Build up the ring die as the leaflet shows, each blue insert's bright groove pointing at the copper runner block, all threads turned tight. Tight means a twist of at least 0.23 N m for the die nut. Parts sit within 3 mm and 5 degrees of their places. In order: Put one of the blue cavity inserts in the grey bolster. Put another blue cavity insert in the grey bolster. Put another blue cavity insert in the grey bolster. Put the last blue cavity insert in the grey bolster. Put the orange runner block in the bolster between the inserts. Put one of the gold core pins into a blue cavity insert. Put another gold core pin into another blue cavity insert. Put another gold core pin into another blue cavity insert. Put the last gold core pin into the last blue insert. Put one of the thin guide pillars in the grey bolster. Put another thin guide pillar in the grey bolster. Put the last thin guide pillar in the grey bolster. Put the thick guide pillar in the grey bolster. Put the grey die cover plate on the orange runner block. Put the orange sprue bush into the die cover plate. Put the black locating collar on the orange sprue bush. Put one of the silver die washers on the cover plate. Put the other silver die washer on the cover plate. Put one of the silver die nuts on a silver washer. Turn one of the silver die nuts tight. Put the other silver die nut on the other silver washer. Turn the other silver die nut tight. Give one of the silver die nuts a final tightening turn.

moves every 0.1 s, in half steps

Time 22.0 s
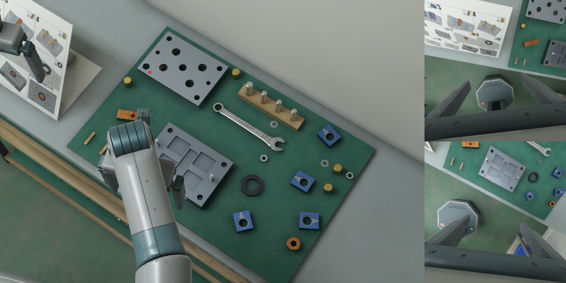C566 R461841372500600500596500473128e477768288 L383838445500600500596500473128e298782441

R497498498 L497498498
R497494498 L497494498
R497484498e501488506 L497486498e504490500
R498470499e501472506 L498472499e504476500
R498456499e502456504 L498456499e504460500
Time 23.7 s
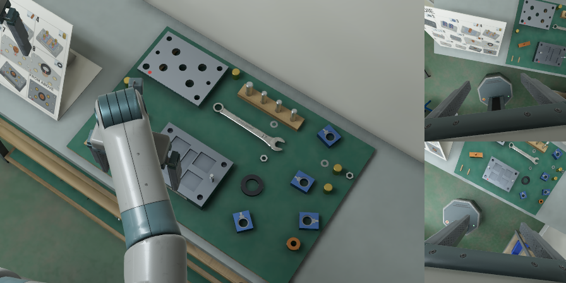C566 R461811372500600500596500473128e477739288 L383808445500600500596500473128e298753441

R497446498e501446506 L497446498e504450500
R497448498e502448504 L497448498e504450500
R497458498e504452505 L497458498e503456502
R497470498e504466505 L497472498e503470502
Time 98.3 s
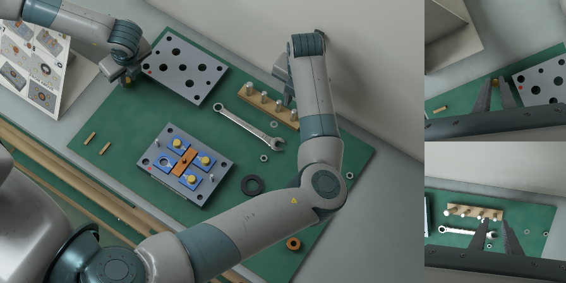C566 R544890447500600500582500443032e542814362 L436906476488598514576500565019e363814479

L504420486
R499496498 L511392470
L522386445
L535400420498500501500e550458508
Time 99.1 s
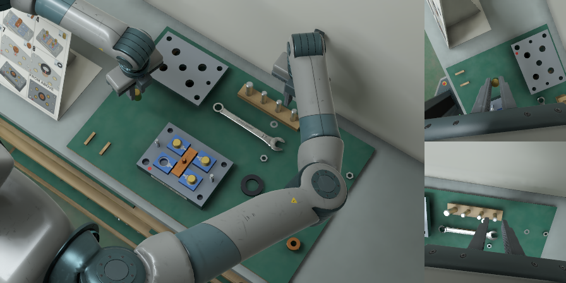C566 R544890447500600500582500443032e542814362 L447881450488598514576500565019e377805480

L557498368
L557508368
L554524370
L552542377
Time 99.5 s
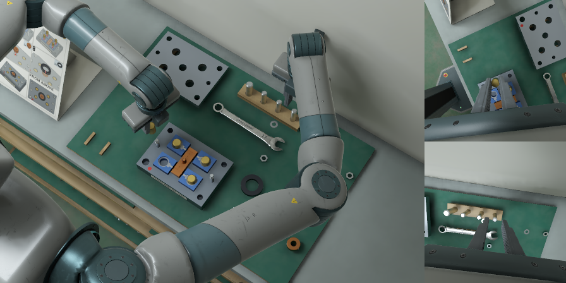C566 R544890447500600500582500443032e542814362 L456883428488598514576501565019e396810472

L541556399
L528564430
L514554463
L504534483
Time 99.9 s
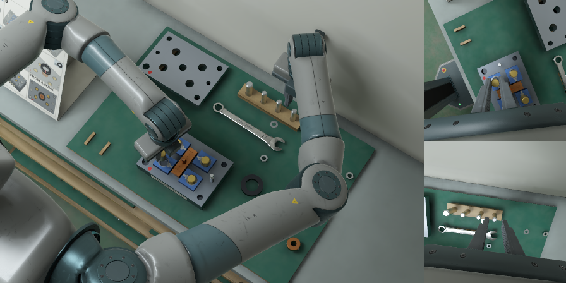C566 R545890447500600500582500443032e542814362 L461892417487598514576501565019e407818464

hold
hold
hold
hold
L499506498
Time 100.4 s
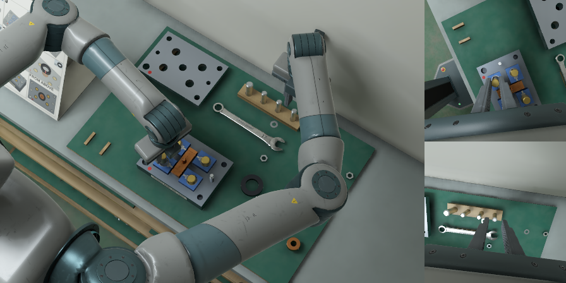C566 R544890447500600500582500443032e542814362 L462894416488598513576501565019e407820463

L499514498
L499520498
L499524498
L497528500
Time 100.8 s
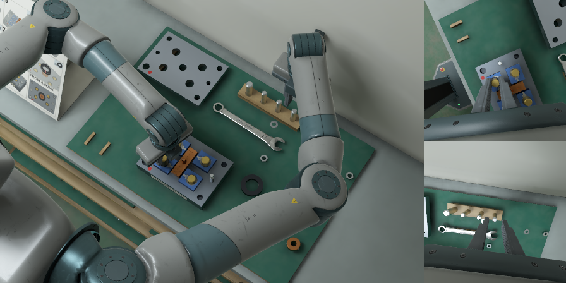C566 R544890447500600500582500443032e542814362 L462897416488598513576501565019e407821463

L497530500
L497522500
hold
hold
hold
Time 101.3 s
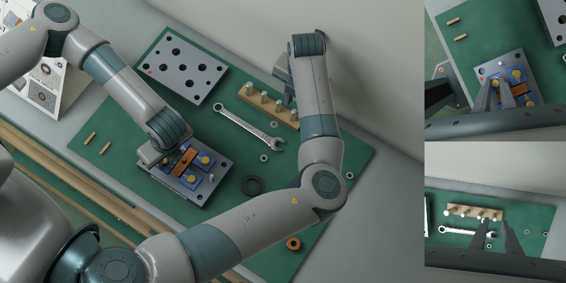C566 R544890447500600500582500443032e542814362 L462901416488598513576501565019e406823462

R497514500 L497500500500500500516
R497530503 L497494500
R497540503 L499470498
R496540501 L498442504
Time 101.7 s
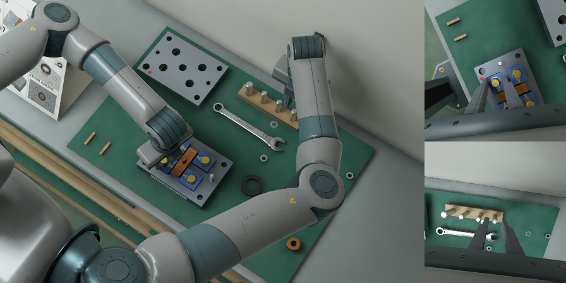C566 R544894448500600500582500443032e541816362 L462900416488598513576501565035e406823462

R496538498 L494432533
R497534497 L487438570
R499520498 L484458606
R497510500 L480478627
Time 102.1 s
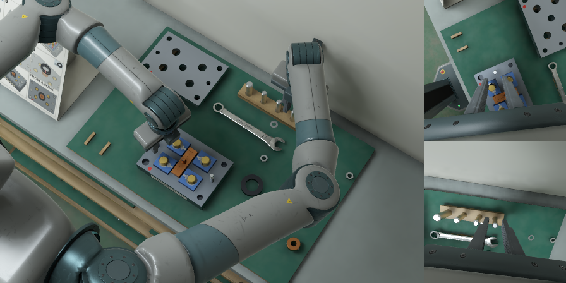C566 R544900447500600500582500443032e539819363 L461890426488598513576501565035e402815468

L481492637
L479496639499502498500
L481498637496512495500
L484498635491524492500
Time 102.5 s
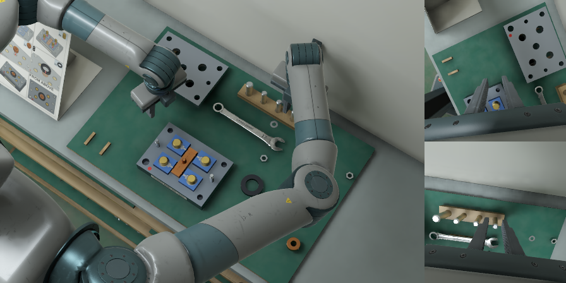C566 R544901448500600500582500443032e539820363 L459889446488598513577501564035e389810475

L486498625484546487500
L490498614479566481500e412466528
L492498600478580474500
L495498592480586470500
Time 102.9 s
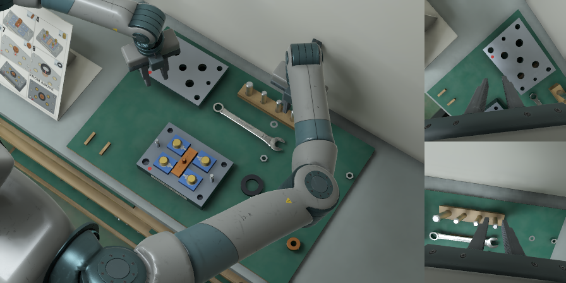C566 R544901448500600500582500443032e539820363 L457890467498600504592500540035e374805480

L496496583485586466500
L496496581488582463500
L497496578491580464500
L497504578494576461500
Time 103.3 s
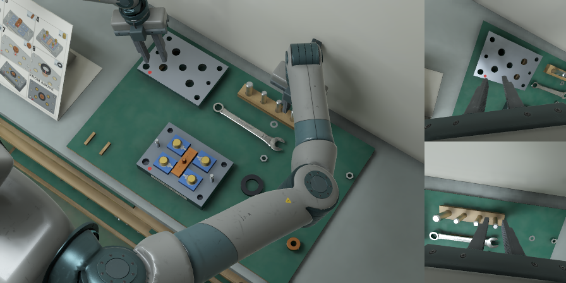C566 R544901448500600500582500443032e539820363 L457889484518598489597481488035e361805482

L497514575498574460500
L496526568501566460500
L499542542502548470500
L500548518502530480500
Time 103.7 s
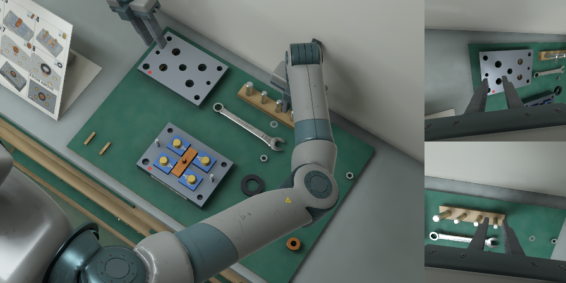C566 R544901448500600500582500443032e539820363 L456893495532592477579461454035e357811480

L501534502
L500516497
hold
hold
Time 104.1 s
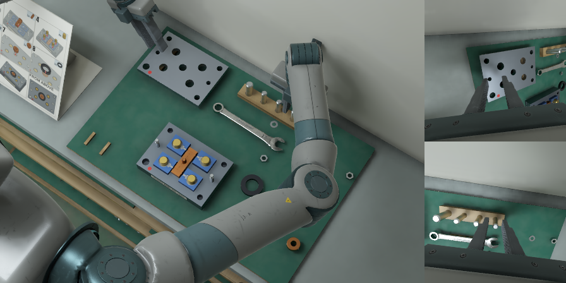C566 R544901448500600500582500443032e539820363 L456898496534591476575458449035e357814479

hold
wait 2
L500498497
R500498497 L502496496
hold
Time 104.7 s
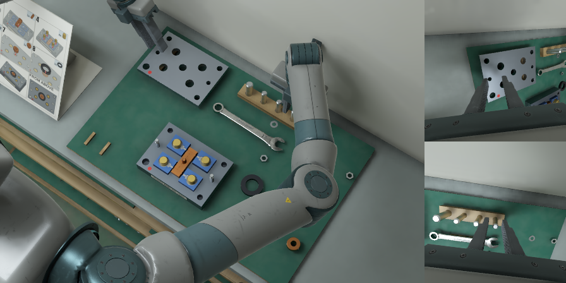C566 R544901448500600500582500443032e539820363 L457898496534591476575458449035e357814479

hold
hold
R499498498500500500474
hold
hold
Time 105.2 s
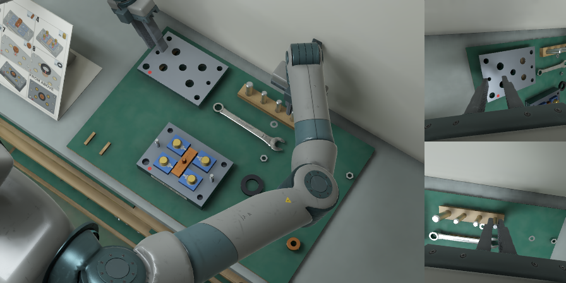C566 R544901448500600500582500443013e539820363 L457898495534591476575458449035e358814479

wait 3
R497496497
R497478497
R499454496
R482436484
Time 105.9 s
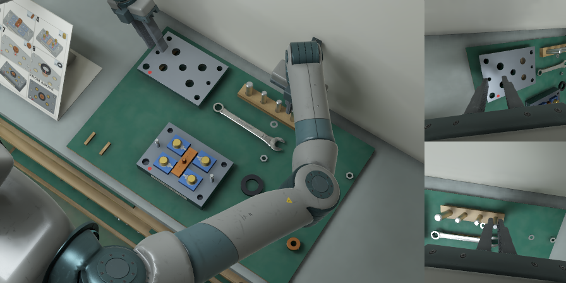C566 R544898448500600500582500443013e540818362 L457898496534591476575458449035e358814479

R458434465e527478473
R432452445e530490457
R414474430e524504454
R401490423e518516452
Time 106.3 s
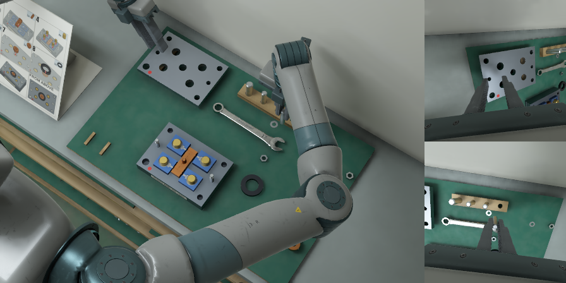C566 R535890441501600501582500443013e545816355 L457898495534591476575458449035e357814479

R396496420e513520456
R396498420e510520461
R397500419
R398500420
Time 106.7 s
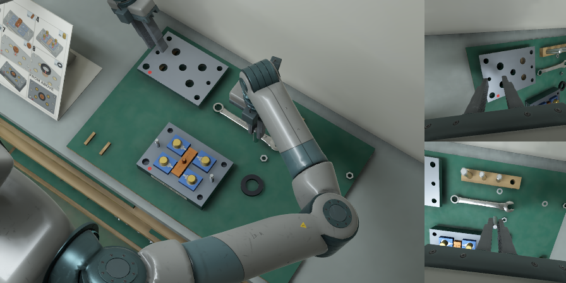C566 R518889428501600501582500443013e547819347 L457898495534591476575458449035e358814479

R398500420
R413502432
R430504446
R456504466
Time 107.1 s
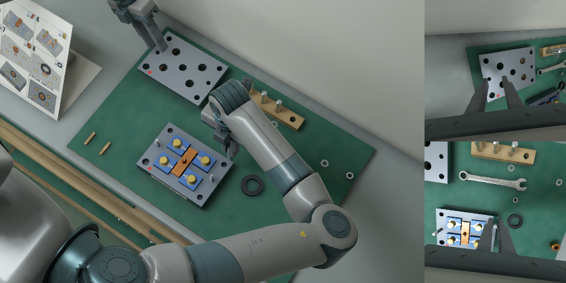C566 R504889418501600501582500443013e547823344 L457898495534591476575458449035e358814479

hold
hold
hold
hold
R497504500
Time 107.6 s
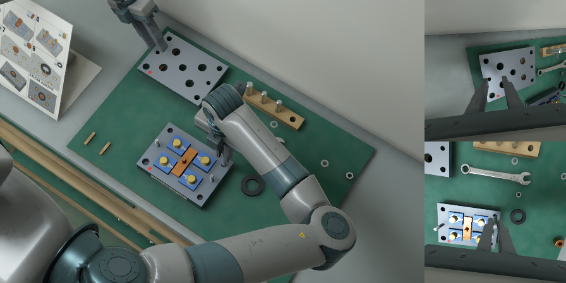C566 R500890415500600500582500443013e547824343 L457898495534591476575458449035e358814479

R496512498
R496518498
R499518498
R502522499
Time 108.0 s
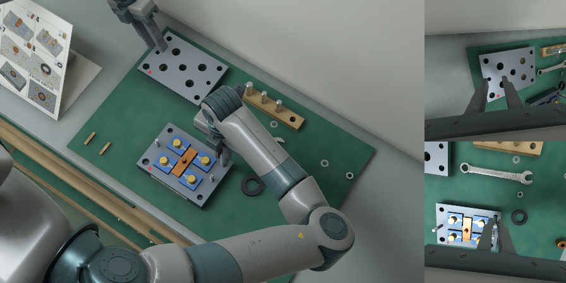C566 R499892415500600500582500443013e546826343 L457898495534591476575458449035e358814479

R500524497
R499528496
R497526497
R497518497
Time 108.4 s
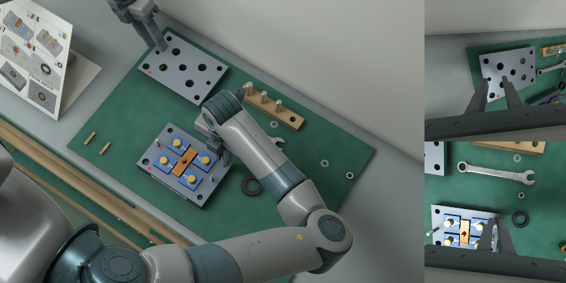C566 R500897415500600501582500443013e545828343 L457898496534591476575458449035e358814479

hold
hold
hold
R499500496500500500519
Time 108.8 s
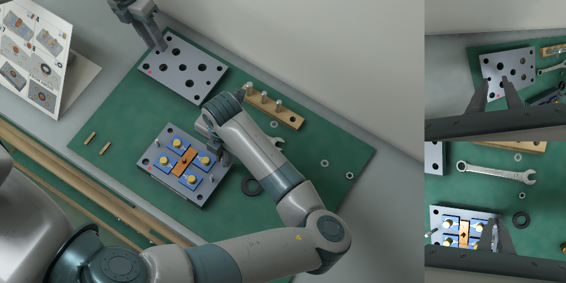C566 R500898415500600500582500443013e545828343 L457898496534591476575458449035e358814479

R499494496
R502474499
R508450509e510470512
R524430527
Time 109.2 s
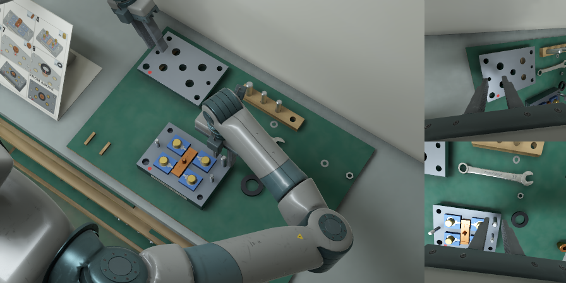C566 R501894416500600501582500443032e545827343 L457898495534591476575458449035e358814479

R541422547
R559432565
R570450579
R577470587
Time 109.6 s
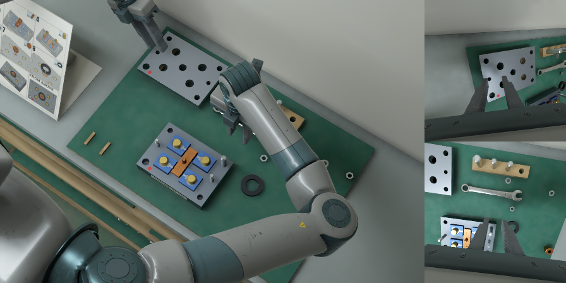C566 R511883427500600500582500443032e547819349 L457898495534591476575458449035e358814479

R579484590
R582494591
R583502592
R582514591e469482567
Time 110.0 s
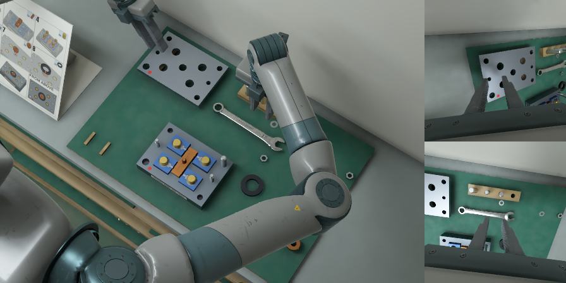C566 R523883441500600500582500443032e544815358 L457898496534591476575458449035e358814479

R577526584
R558536564
R539538541
R518530519
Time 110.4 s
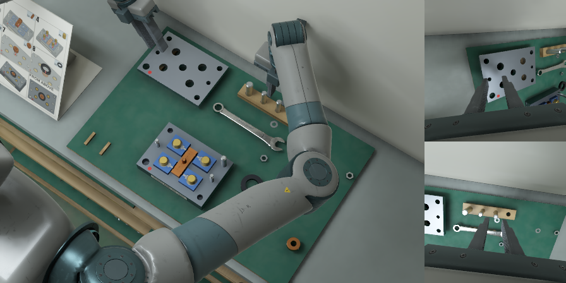C566 R534889453500600499582500443032e539814367 L457898496534591476575458449035e357814479

hold
hold
R500500497
hold
hold
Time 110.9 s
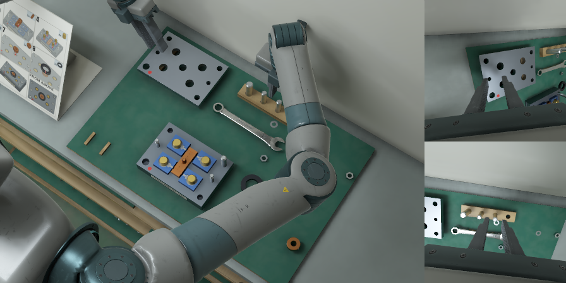C566 R535890454500600500582500443032e538815368 L457898496534591476575458449035e357814479

R500514500
R500528500
R500540500
R500540500
